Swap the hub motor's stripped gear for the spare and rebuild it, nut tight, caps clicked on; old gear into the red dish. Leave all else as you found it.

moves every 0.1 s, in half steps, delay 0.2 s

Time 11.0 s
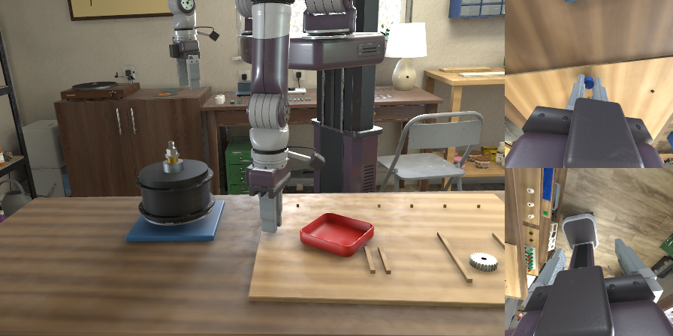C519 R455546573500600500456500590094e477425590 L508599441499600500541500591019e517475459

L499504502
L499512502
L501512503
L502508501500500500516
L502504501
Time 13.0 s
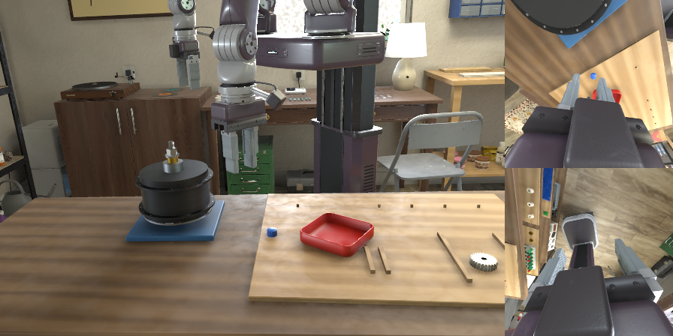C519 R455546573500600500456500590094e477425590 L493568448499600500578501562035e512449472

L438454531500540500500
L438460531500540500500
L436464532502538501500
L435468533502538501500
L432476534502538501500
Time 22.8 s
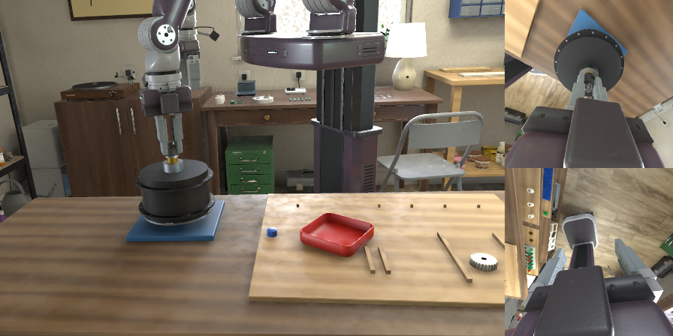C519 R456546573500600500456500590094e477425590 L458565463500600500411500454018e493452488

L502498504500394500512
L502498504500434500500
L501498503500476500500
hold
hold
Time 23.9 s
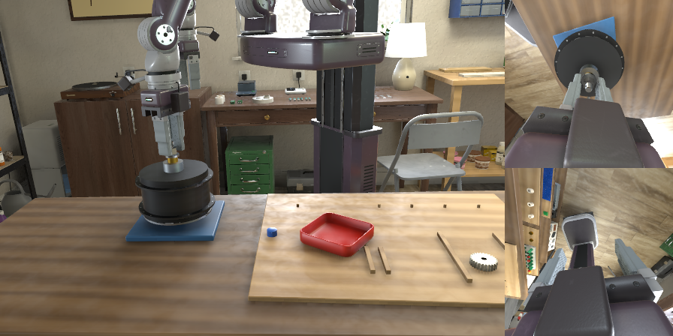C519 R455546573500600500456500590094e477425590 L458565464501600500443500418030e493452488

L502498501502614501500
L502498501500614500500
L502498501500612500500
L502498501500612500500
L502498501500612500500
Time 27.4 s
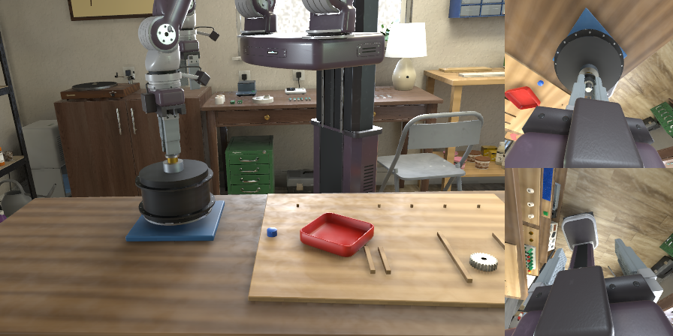C519 R455546573500600500456500590094e477425590 L458564464499600499446500584018e493452488

L502498504501386498500
L502498504501388498500
L502498504500388500500
L502498504498386499500
L502498504498386499500
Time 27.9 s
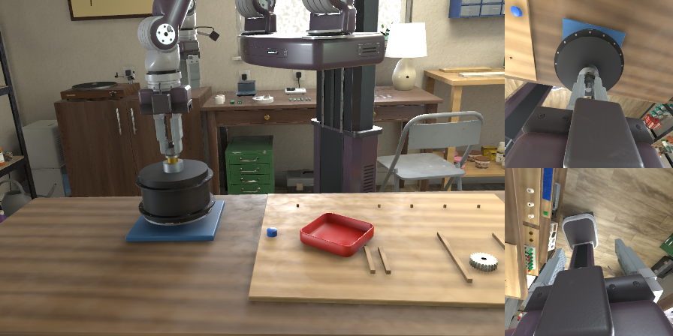C519 R455546573500600500456500590094e477425590 L458564464500600500400500495018e493452489

L502498504500388500500
L502498504500388500500
L502498504501396498512
L502498504501434498500
L499498502500474500500
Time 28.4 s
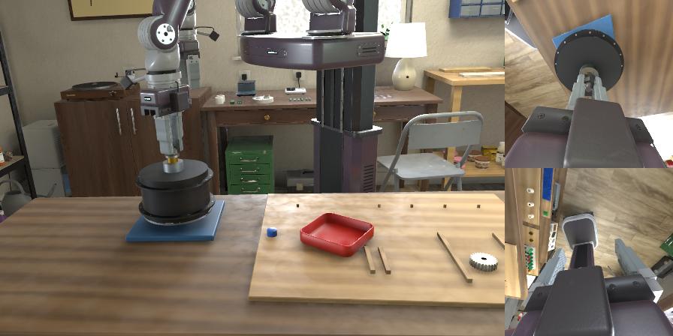C519 R455546573500600500456500590094e477425590 L458564464500600500454500411019e493452489

hold
hold
L502498501
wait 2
L502498501500548500500
L502498501499594502500
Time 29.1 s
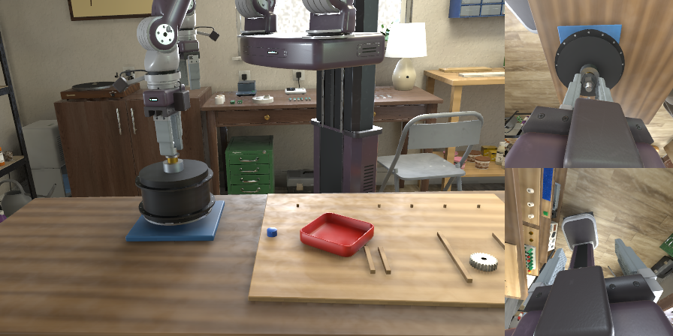C519 R455546573500600500456500590094e477425590 L458564464501600500473501404030e493452488

L502498501499612502500
L502498501500612500500
L502496501500612500500
L502498501502614501500
L502498501502614501500
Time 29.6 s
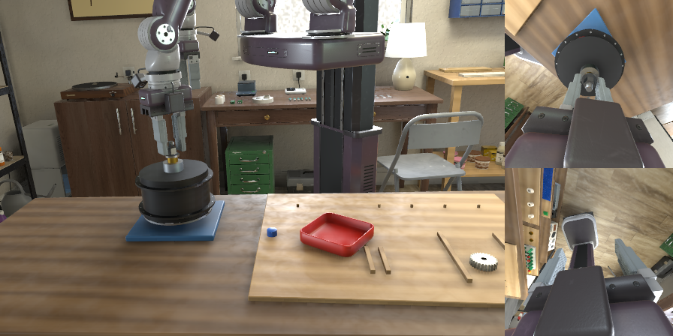C519 R455546573500600500456500590094e477425590 L458564464501600499414500448030e493452489

L500498500500612500500
L500498500500612500500
L501498503500612500500
L502498501502612501500
L502498501502614501500
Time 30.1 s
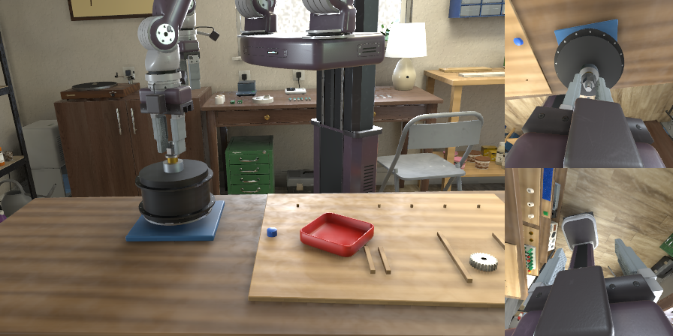C519 R455546573500600500456500590094e477425590 L458564464500600500412500548030e493452489

L502498501499614502500
L503498502499612502500
L502498504500612500500
L501498503500612500500
L502498501500614500500
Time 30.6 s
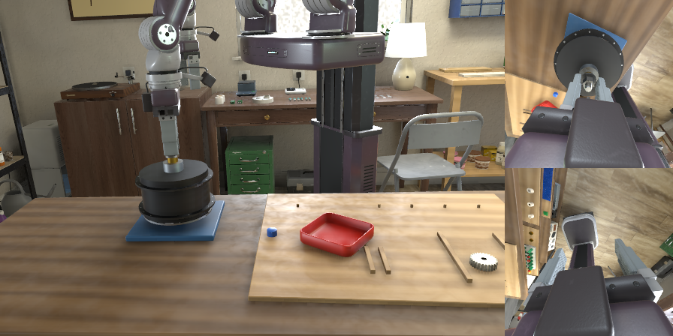C519 R455546573500600500456500590094e477425590 L458564464499600500498500600030e494452489

L502498501500614500500
L502498501500612500500
L502498501502604501500
L502498501502566501500
hold
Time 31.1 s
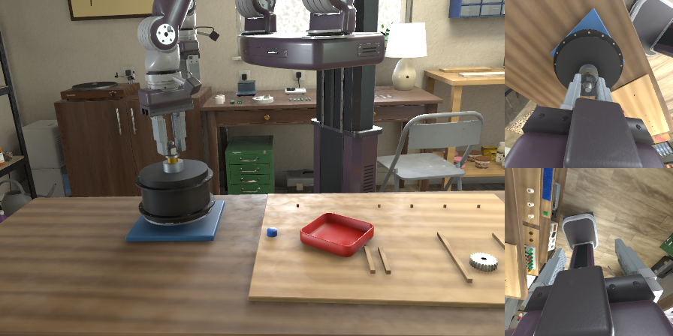C519 R455546573500600500456500590094e477425590 L458564464500600500586500551030e493452489

L502498501499504502500
L502498501499500502470
hold
hold
hold
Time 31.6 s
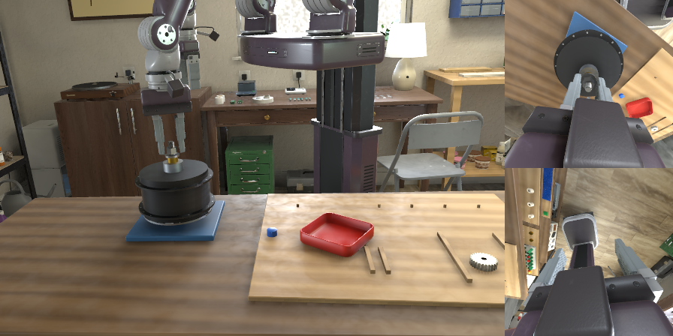C519 R455546573500600500456500590094e477425590 L458564464499600501597500524030e494452488

L503498502500492500500
L503498502498454499500
L503498502499412497500
L503498502501392498500
L503498502501388498500
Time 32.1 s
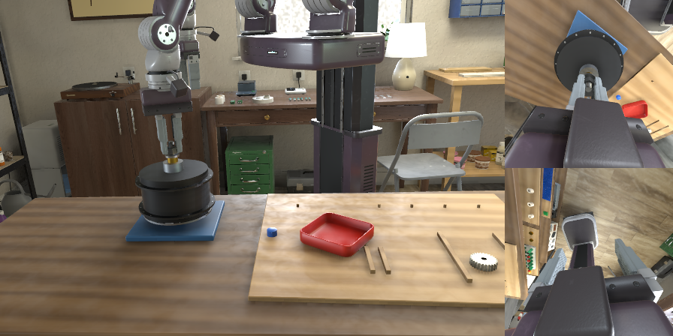C519 R455546573500600500456500590094e477425590 L458564464499600500593501538018e494452488

L503498502501386498500
L503498502501386498500
L503498502501388498500
L503498502501388498500
L503498502501386498500
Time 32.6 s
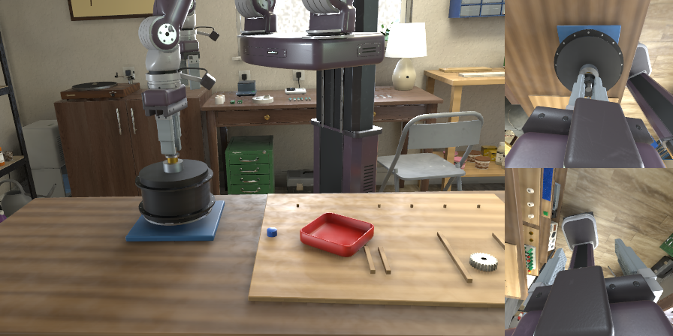C519 R455546573500600500456500590094e477425590 L458564464499600500515500599018e494452489

L503498502501386498500
L503498502501388498500
L502498504501388498500
L502498504501388498500
L502498504500386500500
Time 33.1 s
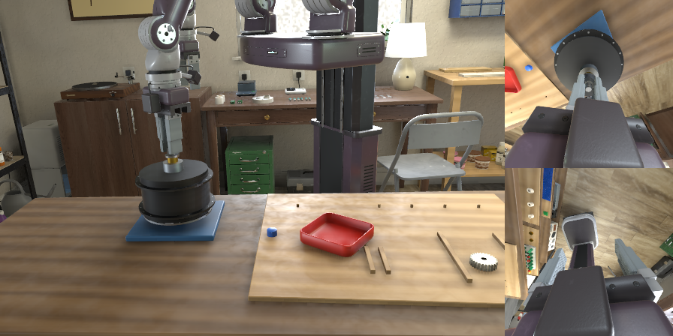C519 R455546573500600500456500590094e477425590 L458564464499600499422500563018e494452489

L502498504500386500500
L502498504500388500500
L502498504500388500500
L502498504501386498500
L502498504501386498500
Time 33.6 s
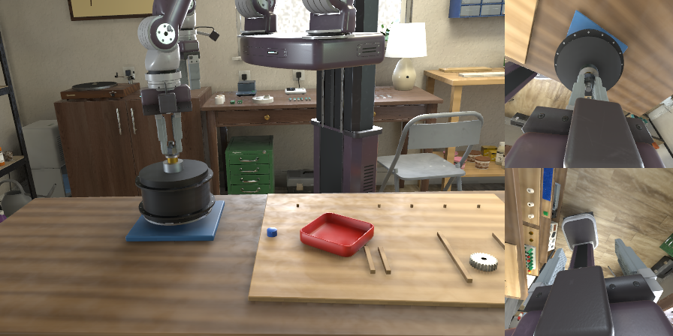C519 R455546573500600500456500590094e477425590 L458564464500600499407500464018e494452489

L502498504499394497512
L502498504501434498500
L501496503500476500500
L500498500
hold
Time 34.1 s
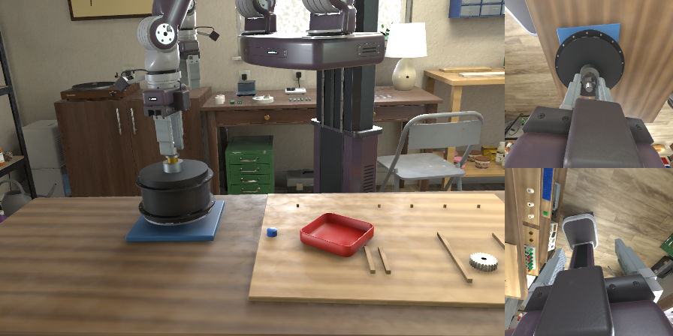C519 R455546573500600500456500590094e477425590 L458564464501600500471500404030e494452489

L502498501
hold
hold
L502498501500546500500
L502498501500594500500
L502498501500612500500
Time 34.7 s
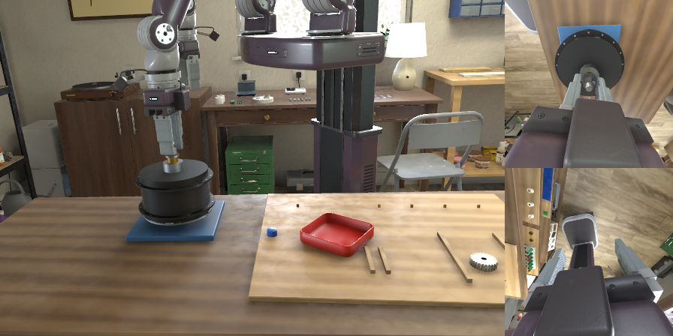C519 R455546573500600500456500590094e477425590 L458564464501600500473500404030e493452489

L502498501502612501500
L502498501502612501500
L502498501501614503500
L502498501499614502500
L502498501500612500500
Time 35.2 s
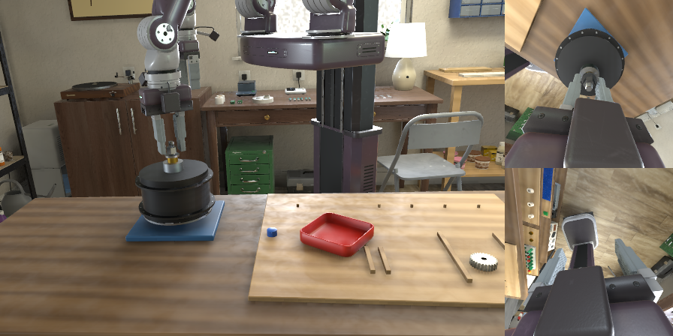C519 R455546573500600500456500590094e477425590 L458564464501600500406500467030e494452489

L501498503500612500500
L502498501500614500500
L502498501500614500500
L502498501500612500500
L502498501500612500500
